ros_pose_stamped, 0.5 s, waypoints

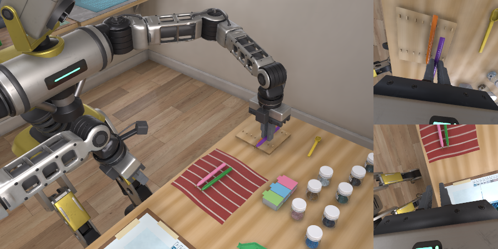R 341 -20 123, 5 37 -93, 99 -14 0, 18. L 483 366 49, 1 1 -100, 99 -11 1, 10. Base. Camera 828 -339 727, -54 56 -63, 77 64 -9
right_pose: {position: {x: 0.3414, y: -0.0204, z: 0.1232}, orientation: {x: -0.740, y: -0.645, z: -0.146, w: 0.127}}
right_gripper: {position: 0.0185}
left_pose: {position: {x: 0.4831, y: 0.3662, z: 0.0487}, orientation: {x: 0.744, y: 0.669, z: 0.004, w: 0.000}}
left_gripper: {position: 0.0097}
base: {forward: 0.0000, left: 0.0000, turn_left: 0.000}

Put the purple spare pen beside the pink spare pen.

right_pose: {position: {x: 0.3414, y: -0.0205, z: 0.1228}, orientation: {x: -0.740, y: -0.645, z: -0.145, w: 0.127}}
left_pose: {position: {x: 0.4117, y: 0.2109, z: 0.0489}, orientation: {x: 0.750, y: 0.661, z: 0.002, w: 0.000}}
left_gripper: {position: 0.0000}
base: {forward: -0.0002, left: 0.0000, turn_left: 0.000}
